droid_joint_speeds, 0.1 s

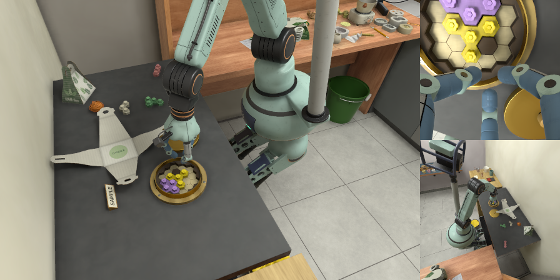R joints -38 16 111 -14 41 131, 357 275 61, 9 2 -100, 12 -99 -1, 21, tips 0 -19 146, 16 9 146, -16 9 146. Torso joints 162. Base. Camera 445 844 706, -20 -67 -71, -96 29 0

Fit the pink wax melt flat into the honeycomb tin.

[0.46, -0.68, 0.81, -0.09, -0.68, -0.60, 0.85, 0.000, 0.000, 0.000, 0.000, 0.000, 0.000, 0.000, 0.000, 0.000, 0.000, 0.000, 0.000, 0.00]
